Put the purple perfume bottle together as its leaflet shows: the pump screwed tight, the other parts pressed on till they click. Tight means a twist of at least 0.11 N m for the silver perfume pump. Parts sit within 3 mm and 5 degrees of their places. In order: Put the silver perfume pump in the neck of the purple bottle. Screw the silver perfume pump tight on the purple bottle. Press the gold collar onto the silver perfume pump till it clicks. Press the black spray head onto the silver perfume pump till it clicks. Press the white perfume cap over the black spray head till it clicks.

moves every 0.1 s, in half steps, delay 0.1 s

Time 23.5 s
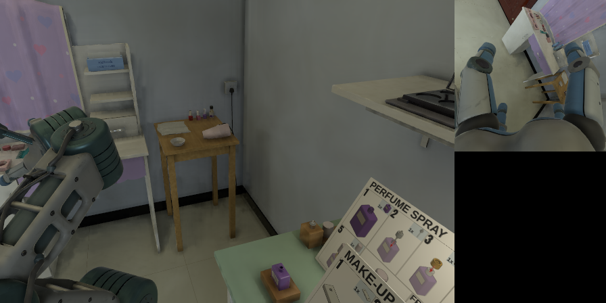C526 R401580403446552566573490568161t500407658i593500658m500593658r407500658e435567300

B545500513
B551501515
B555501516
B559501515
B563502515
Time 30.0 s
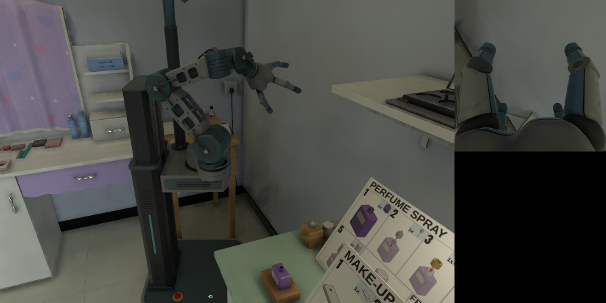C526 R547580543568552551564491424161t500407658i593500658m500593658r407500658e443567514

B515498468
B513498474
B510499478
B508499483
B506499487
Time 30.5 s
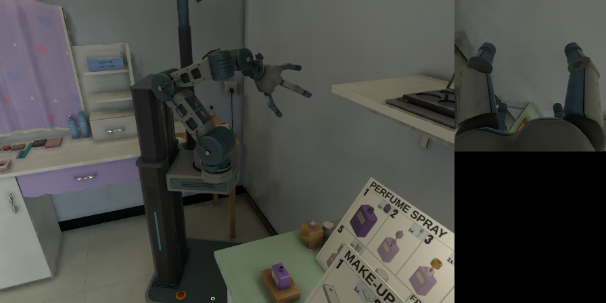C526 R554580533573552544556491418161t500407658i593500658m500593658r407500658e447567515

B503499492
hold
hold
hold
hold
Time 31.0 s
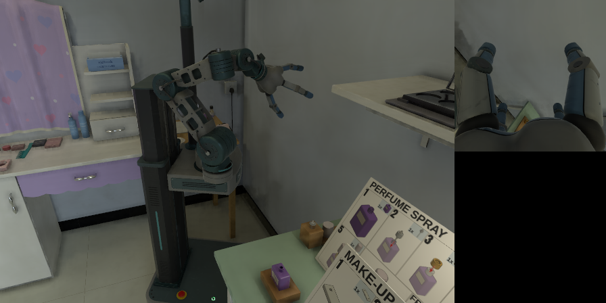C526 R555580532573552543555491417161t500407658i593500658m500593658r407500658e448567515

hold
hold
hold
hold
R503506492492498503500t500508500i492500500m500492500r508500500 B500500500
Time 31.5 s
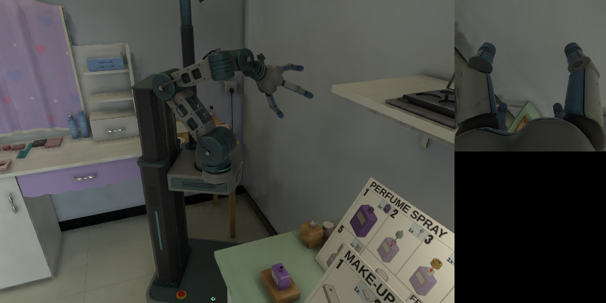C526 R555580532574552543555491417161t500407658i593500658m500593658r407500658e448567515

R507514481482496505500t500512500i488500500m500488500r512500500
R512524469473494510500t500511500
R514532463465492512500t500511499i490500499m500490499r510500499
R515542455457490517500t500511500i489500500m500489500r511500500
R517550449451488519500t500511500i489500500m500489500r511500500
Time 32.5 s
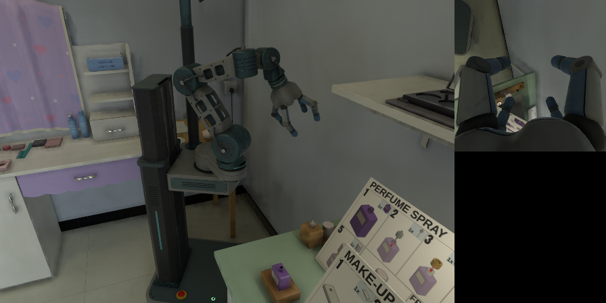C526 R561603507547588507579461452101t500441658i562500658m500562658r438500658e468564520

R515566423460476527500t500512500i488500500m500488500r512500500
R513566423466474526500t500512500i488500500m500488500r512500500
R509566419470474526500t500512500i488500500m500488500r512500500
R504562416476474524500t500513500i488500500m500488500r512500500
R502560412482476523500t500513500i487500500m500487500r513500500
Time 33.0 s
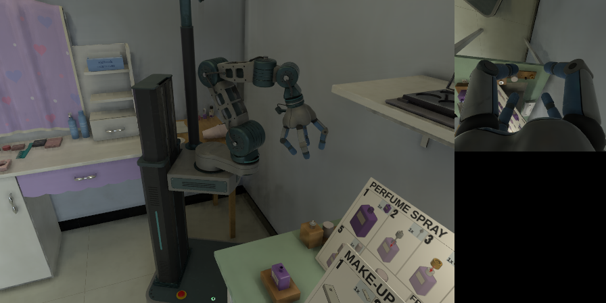C526 R564621486527596491595472484066t500460658i545500658m500545658r455500658e489559534

R502560408488476523500t500513500i487500500m500487500r513500500
R502558408494474522500t500506500i487500500m500487500r513500500
R502558408497474520500t500506500i489500500m500489500r511500500
R500558408501476518500t500508497i488500496m500488496r512500496
R500556414505478516500t500502500i496500500m500496500r504500500
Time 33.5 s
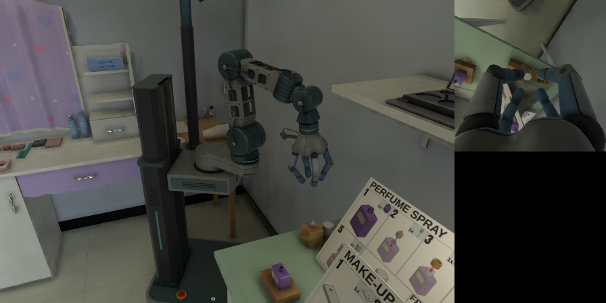C526 R564636462510599493599491508034t500474657i527500657m500527657r473500657e508551515

R499552420507480514500t500508497i488500495m500488495r512500495
R498546434505482512500t500497501i501500501m500501501r499500501
R498538448505486508500t500498501i502500501m500502501r498500501
R500526464502492504500
R500518476502496502500
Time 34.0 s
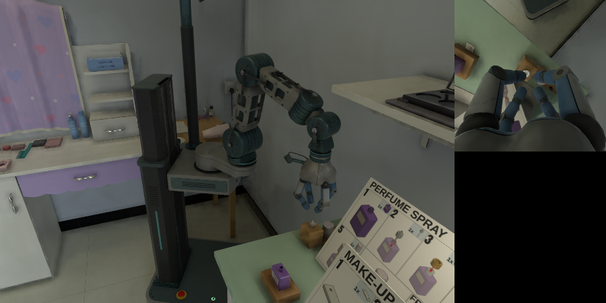C526 R564647447501600500597499522031t500475657i525500657m500525657r475500657e519553496

hold
R500504498500498500500
R500500500
hold
hold
R500512498498500500500
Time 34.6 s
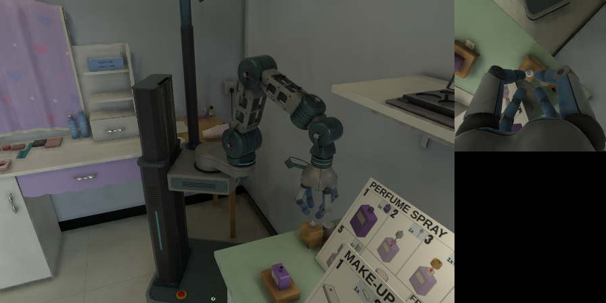C526 R564648445500600500597500524032t500474658i526500657m500526657r474500657e520553494

R500526496
R500540498
R500546498
R500542500
R500534500
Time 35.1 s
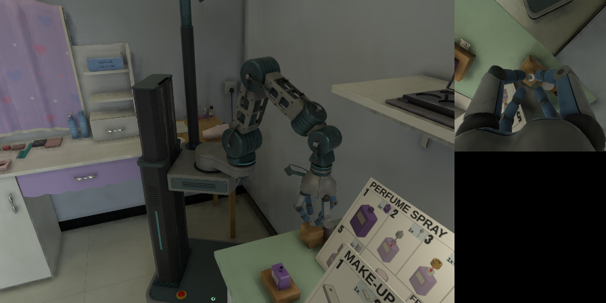C526 R564657445500600500597500524033t500474658i526500657m500526657r474500657e523554491

R500522500
R500514500
hold
hold
R500500500t500505500i496500500m500496500r504500500
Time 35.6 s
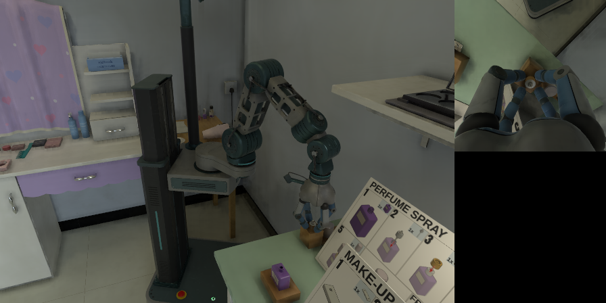C526 R564661445500600500597500524033t500474658i526500657m500526657r474500657e525555489

hold
Rt500505500i495500500m500495500r505500500
Rt500505500i495500500m500495500r505500500
Rt500505500i495500500m500495500r505500500
Rt500505500i495500500m500495500r505500500
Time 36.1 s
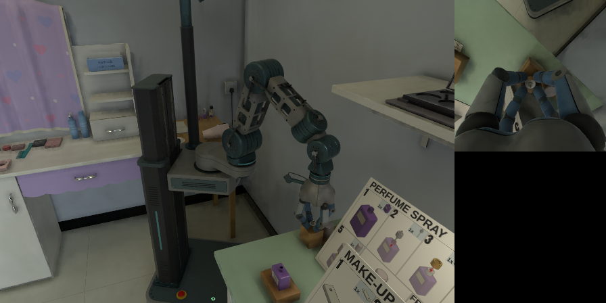C526 R564662445500600500597500524020t500481658i520500657m500520657r480500657e525555489

Rt500501500i498500500m500500501r505500500
Rt500503499i497500499m500497499r502500499
Rt500507497i491500496m500491496r507500496
Rt500510495i486500493m500486493r512500493
Rt500508496i489500494m500488494r510500495
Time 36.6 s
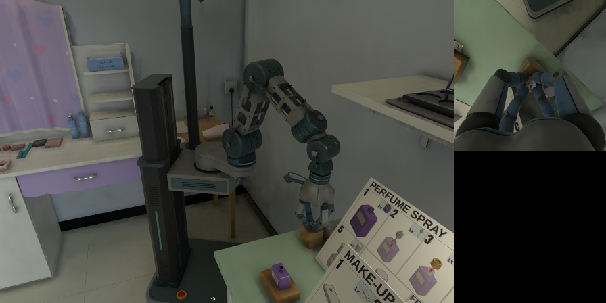C526 R564661445500600500597500524017t500483658i518500658m500519658r482500657e525555489

hold
hold
R500492500i490500495
R500482500
R500466500
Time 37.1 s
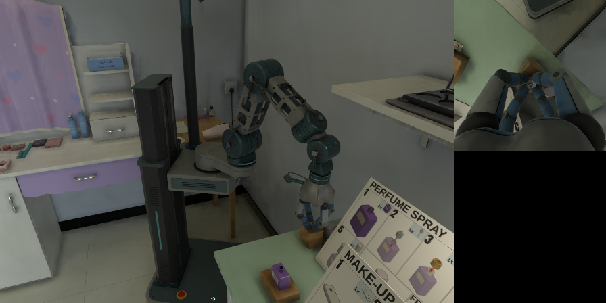C526 R564661445500600500597500524016t500483658i518500657m500518658r483500657e524555490

R500452500
R500442500
R500442500t500508496i488500495m500488494r511500495
R500454500t500509496i487500494m500486493r512500494
R500470500t500510495i485500493m500484492r514500493
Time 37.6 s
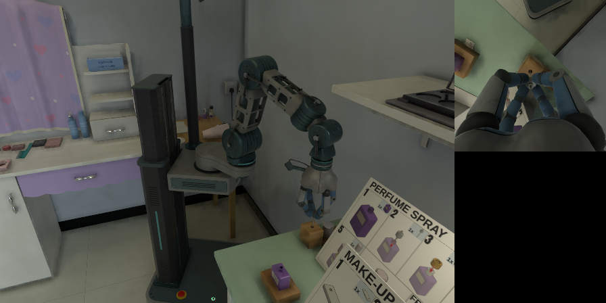C526 R564647445500600499597500524016t500484658i518500657m500518658r483500657e520553495

R496478494500496500500t500508496i488500494m500487493r511500494
R489482487498488500500t500507496i490500495m500489494r509500495
R481482479496480498500
R476484470494470498500t500507497r509500496
R467488460494462498500i489500495r510500496
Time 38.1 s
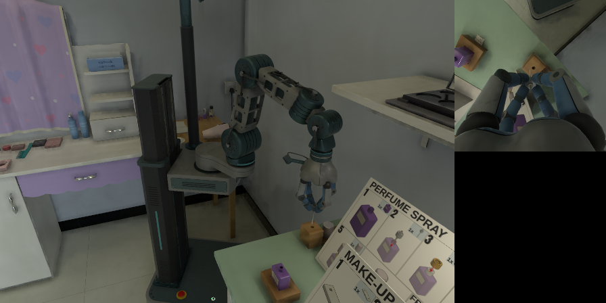C526 R562642442501600498595500532016t500484657i518500657m500518657r483500657e517552495

R461490451492454497500t500508496i488500494m500487493r511500495
R456492447492450499500t500510495i486500493m500485493r513500494
R456492447492450501500m500485492r514500493
R458494445494450502500
R458496443494448502500
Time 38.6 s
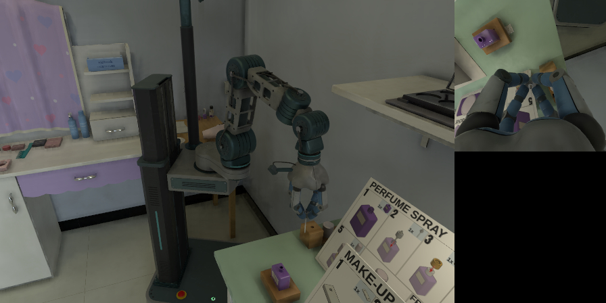C526 R551639428504600492571502570015t500484657i518500657m500518657r483500657e509552489

R458496441496448504500
R458496441498450506500
R460498441503450508500
R460500441505450508500
R462502442504452506500
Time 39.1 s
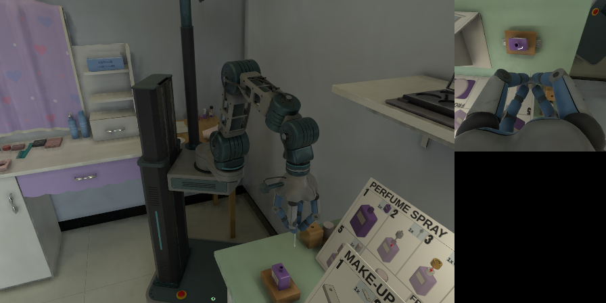C526 R540638412503600494531505595015t500484657i518500657m500518657r483500657e506555477

R466502446504454506500
R471502456504462504500
R477506463504470504500
R484506475502480502500
R491506485502488502500
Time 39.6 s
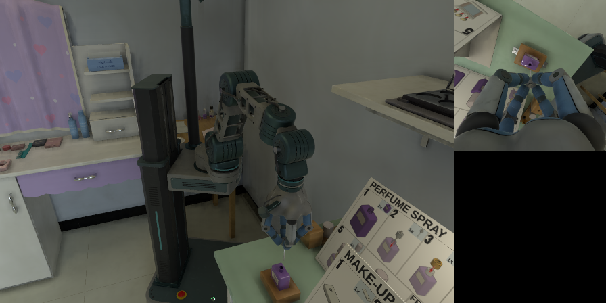C526 R532639400500600499496501600015t500484657i518500657m500518657r483500657e505560466

Rt500508497i488500494m500487494r511500495
R500500498500498500500t500506497i490500495m500489495r509500496
hold
Rt500507497
hold
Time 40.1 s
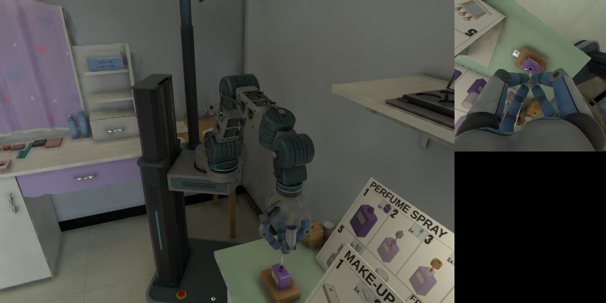C526 R531640399500600500492500600016t500483657i518500657m500518657r483500657e505560465

R500502500
R498508502
R498520502
R500532500
R500544500
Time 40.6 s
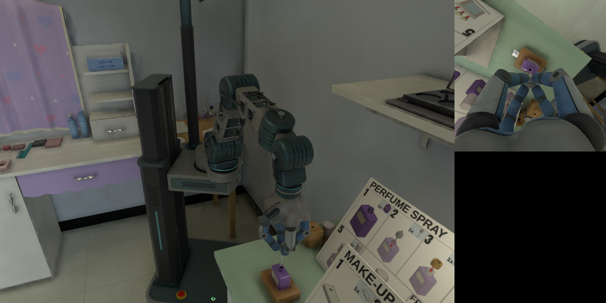C526 R531643399500600500493500600016t500483658i518500657m500518657r483500657e505561464

R500552500
R500550500
R500540500t500508496i488500494m501488494r511500494
R500530500t500507497i490500495m501489495r509500495
R500522500
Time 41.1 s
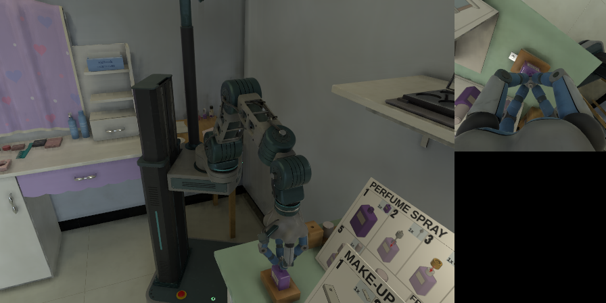C526 R531655399500600500493500600016t500483657i518500657m500518657r483500657e506563461

R500516502
R500510500
R500506500
R500506500
hold
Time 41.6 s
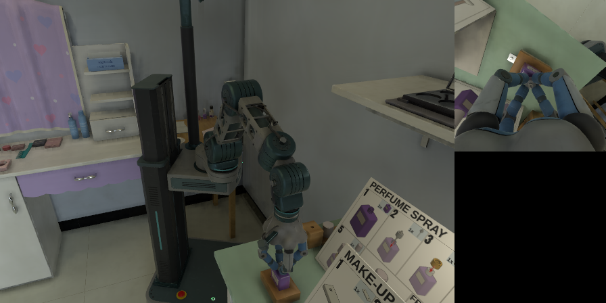C526 R531658399500600500493500600016t500483658i518500657m500518657r483500657e507564460

hold
R500502500500548500500t500509495i487501493m500486493r512501494
R498502500500598500500t500510495i486501492m500485492r514501493
R498502500500620500500
R498502502500622500500
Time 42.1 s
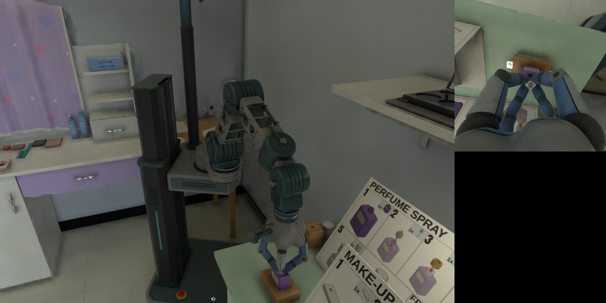C526 R531658399500600500546500589015t500484657i517500657m500518657r483500657e508563461

R500502502500622500500i486501493
R500502502500622500500
R500502502500620500500
R500502502500620500500
R500502502500620500500
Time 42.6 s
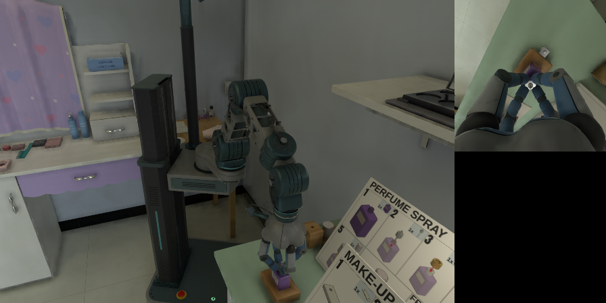C526 R531658399500600499600500498015t500484657i517500656m500518657r483500657e512563463

R500502502500620500500
R500502502502620500500
R500502500502622500500
R502502500500622500500
R502502502500620500500
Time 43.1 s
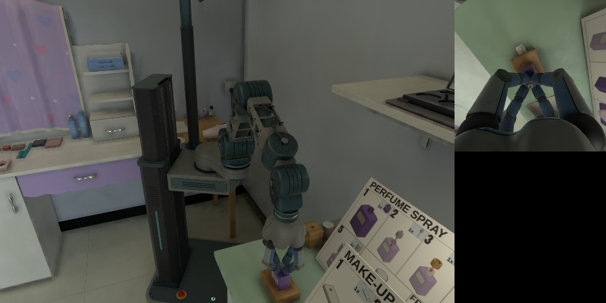C526 R531659400500600500543500410015t500484657i517500657m500518657r483500657e515565464

R502502500500620500500
R502502500500620500500
R502502500500620500500
R500502500500620500500
R500502500500622500500
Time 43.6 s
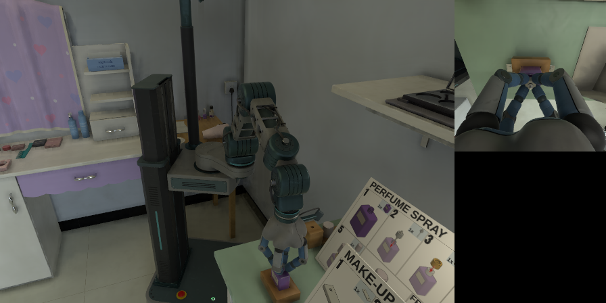C526 R531659400500600500449500414015t500484657i517500657m500518657r483500657e517566464

R502500500498622500500
R500502500498620500500
R500502500500620500500
R500500500500620500500
R500502498500620500500
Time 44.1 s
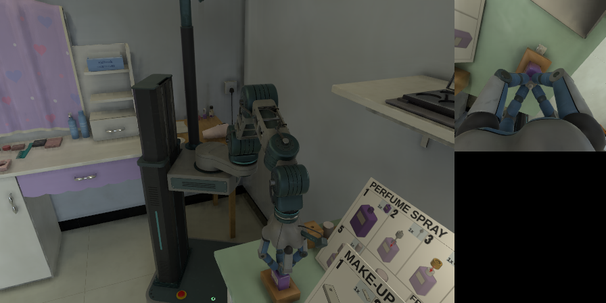C526 R531659399500600500402500518015t500484657i517500657m500518657r483500657e519568466

R500502498500622500500
R500500500500614500500
R500500500500572500500
hold
R500500500500504500500
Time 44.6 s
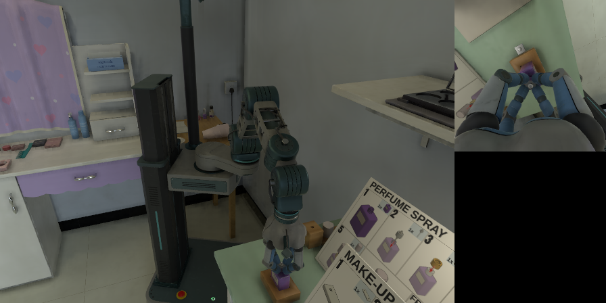C526 R531659399500600500441500581015t500484657i517500657m500518657r483500657e520569466

hold
Rt500506497i491501496m500489495r509501496
Rt500503499i495501498m500494498r505501498
Rt500501500i499500500m500499500r501500500
R500502500t500498500i502500500m500502500r498500500
Rt500496500i504500500m500504500r496500500
Rt500495499i504500499m500505499r495500499
hold
Rt500497500i502500500m500501500r498500500
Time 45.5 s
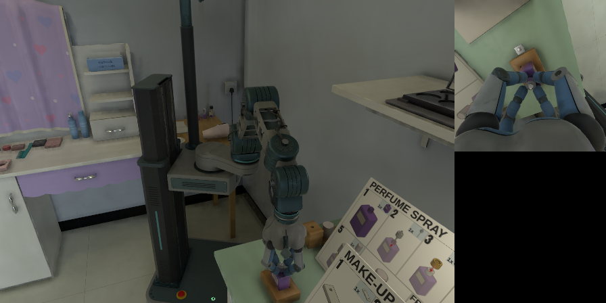C526 R531659399500600500441500581026t500478657i522500657m500523657r478500656e520569466

Rm500500501r499500501
R500498500500476500500i501500501m500500501r499500501
R500498500500432500500t500499500
R500500500500398500500
R500500500500386500500i501500500
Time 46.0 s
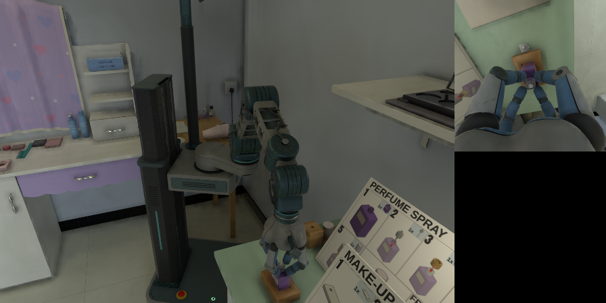C526 R531659399500600501413500549028t500476657i523500657m500524658r477500657e520569466

R500500500500386500500
R498500500500386500500
R500500500500386500500
R500498500500386498500
R500500500500388500500
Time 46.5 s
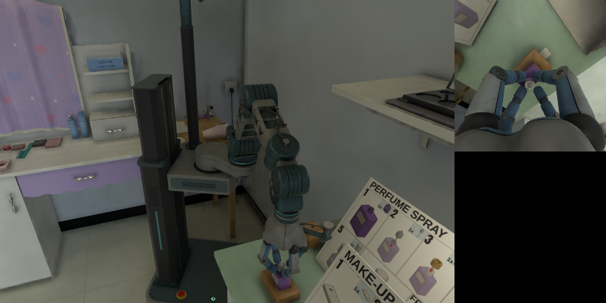C526 R531659399500600500409500459029t500476657i524500657m500524658r477500657e519567465

R500500500500388500500
R500500502500386500500
R500498502500386500500
R500498500500386500500
R500500500500386500500
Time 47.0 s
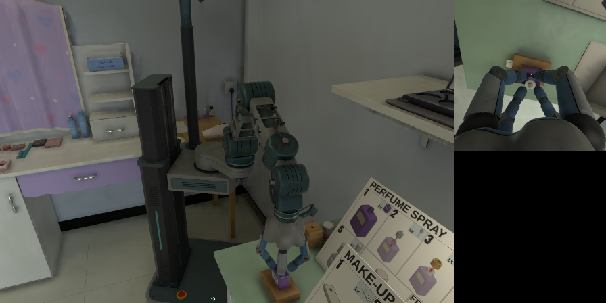C526 R531659399500600500499500400029t500476657i524500657m500524658r477500657e516565464

R500500500500386500500
R500500500500386500500
R500500500500386502500
R500500500500388502500
R500500502500388500500
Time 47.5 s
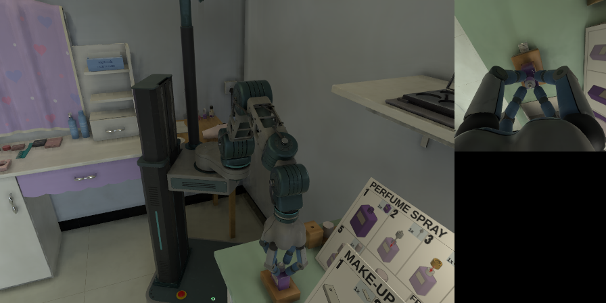C526 R531659399500600499580500440029t500476657i524500657m500524658r477500657e514564463

R500500500502386500500
R498500500500386500500
R500500500500386500500
R500498500500386500500
R500498500500386500500
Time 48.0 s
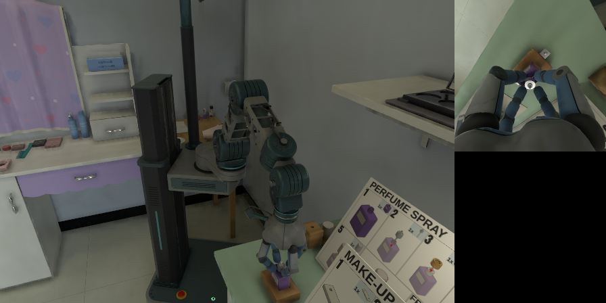C526 R531659400500600500592500539029t500476657i524500657m500524658r477500657e511564462

R500500500500386500500
R500500500500388500500
R500500500500402500500t500504500i495500500m500494500r505500500
R500500500500426500500
R500500500500456500500t500504500
